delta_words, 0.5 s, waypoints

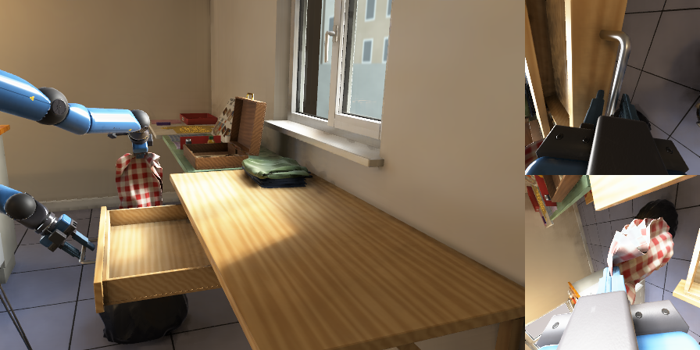R -456 316 1523, -22 65 73, 26 76 -60, 4. L -525 544 1157, 67 71 24, -67 71 -23, 31. Base. Camera 1264, 0 25 97, 100 -2 0

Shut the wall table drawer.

R right 0 open 2 L right 0 B500500500
